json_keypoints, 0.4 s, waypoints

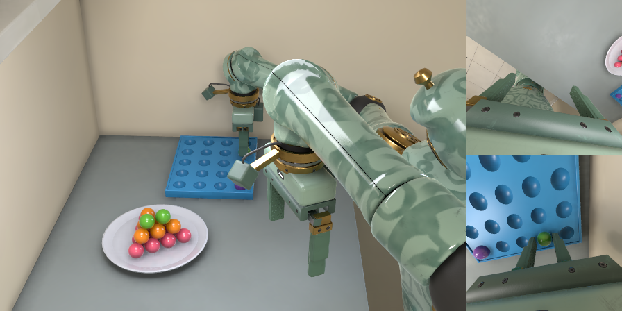R 236 -678 36, 0 -1 -100, -42 -91 1, 33. L 407 -66 282, 0 0 -100, 0 -100 0, 110. Base. Camera 704 503 813, -30 -79 -53, -93 36 -1
{"right": {"points": [236.4, -677.2, 155.7, 247.2, -654.2, 35.5, 224.7, -702.2, 36.0]}, "left": {"points": [406.8, -66.0, 401.9, 406.7, -130.9, 281.9, 406.6, -0.9, 282.0]}, "base": [0.0, 0.0, 0.000]}

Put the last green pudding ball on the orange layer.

{"right": {"points": [236.6, -677.4, 149.7, 246.1, -655.9, 29.5, 225.8, -700.5, 30.0]}, "left": {"points": [406.7, -66.0, 402.1, 406.7, -131.0, 282.1, 406.6, -1.0, 282.1]}, "base": [-0.3, -0.3, 0.001]}
